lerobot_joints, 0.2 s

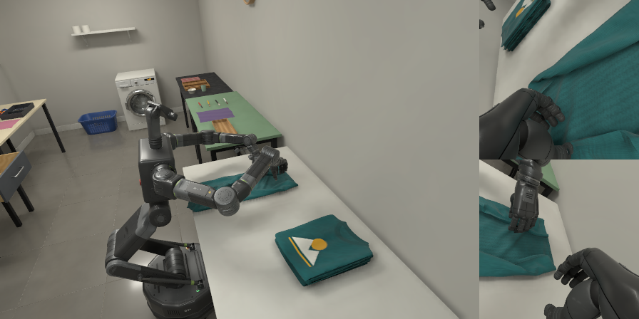R joints 91 48 -68 83 94 -67 -23, 605 -218 990, 13 0 -99, 59 81 8, 40, tips 15 20 124, 21 74 125, 4 74 125, -13 75 122, -28 77 109. L joints 82 20 -74 69 87 -68 -42, 593 35 848, 12 13 -98, -12 99 12, 33, tips 15 -23 124, 21 -71 125, 4 -71 125, -12 -72 122, -28 -73 109. Torso joints 224. Base. Camera 102 -1376 1817, 22 84 -50, 95 -30 -7
{"right_j1.pos": 91.5, "right_j2.pos": 47.7, "right_j3.pos": -68.1, "right_j4.pos": 82.6, "right_j5.pos": 94.0, "right_j6.pos": -66.8, "right_j7.pos": -22.9, "right_grip.pos": 41, "right_thumb_x.pos": 14.9, "right_thumb_y.pos": 19.7, "right_thumb_z.pos": 124.2, "right_index_x.pos": 20.9, "right_index_y.pos": 74.1, "right_index_z.pos": 125.4, "right_middle_x.pos": 3.7, "right_middle_y.pos": 74.3, "right_middle_z.pos": 125.3, "right_ring_x.pos": -12.6, "right_ring_y.pos": 74.8, "right_ring_z.pos": 121.7, "right_little_x.pos": -27.8, "right_little_y.pos": 76.5, "right_little_z.pos": 109.4, "left_j1.pos": 82.4, "left_j2.pos": 20.4, "left_j3.pos": -73.7, "left_j4.pos": 69.2, "left_j5.pos": 87.4, "left_j6.pos": -67.8, "left_j7.pos": -42.0, "left_grip.pos": 35, "left_thumb_x.pos": 14.8, "left_thumb_y.pos": -22.7, "left_thumb_z.pos": 124.5, "left_index_x.pos": 21.0, "left_index_y.pos": -70.9, "left_index_z.pos": 125.4, "left_middle_x.pos": 4.1, "left_middle_y.pos": -71.2, "left_middle_z.pos": 125.3, "left_ring_x.pos": -12.4, "left_ring_y.pos": -71.6, "left_ring_z.pos": 121.8, "left_little_x.pos": -27.9, "left_little_y.pos": -73.2, "left_little_z.pos": 109.1, "t1.pos": 224.5, "forward.pos": 0.0, "left.pos": 0.0, "turn_left.pos": 0.0}

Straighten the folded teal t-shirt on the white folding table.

{"right_j1.pos": 91.2, "right_j2.pos": 50.9, "right_j3.pos": -68.5, "right_j4.pos": 88.5, "right_j5.pos": 91.2, "right_j6.pos": -65.6, "right_j7.pos": -12.9, "right_grip.pos": 41, "right_thumb_x.pos": 15.1, "right_thumb_y.pos": 19.3, "right_thumb_z.pos": 124.3, "right_index_x.pos": 20.9, "right_index_y.pos": 74.3, "right_index_z.pos": 125.4, "right_middle_x.pos": 3.7, "right_middle_y.pos": 74.0, "right_middle_z.pos": 125.2, "right_ring_x.pos": -12.5, "right_ring_y.pos": 74.9, "right_ring_z.pos": 121.7, "right_little_x.pos": -27.8, "right_little_y.pos": 76.8, "right_little_z.pos": 109.3, "left_j1.pos": 83.7, "left_j2.pos": 23.5, "left_j3.pos": -71.3, "left_j4.pos": 72.3, "left_j5.pos": 88.6, "left_j6.pos": -68.9, "left_j7.pos": -36.9, "left_grip.pos": 35, "left_thumb_x.pos": 15.0, "left_thumb_y.pos": -22.7, "left_thumb_z.pos": 124.4, "left_index_x.pos": 20.9, "left_index_y.pos": -71.0, "left_index_z.pos": 125.4, "left_middle_x.pos": 4.1, "left_middle_y.pos": -71.3, "left_middle_z.pos": 125.3, "left_ring_x.pos": -12.3, "left_ring_y.pos": -71.7, "left_ring_z.pos": 121.8, "left_little_x.pos": -27.9, "left_little_y.pos": -73.4, "left_little_z.pos": 109.1, "t1.pos": 224.5, "forward.pos": 0.0, "left.pos": 0.0, "turn_left.pos": 0.0}
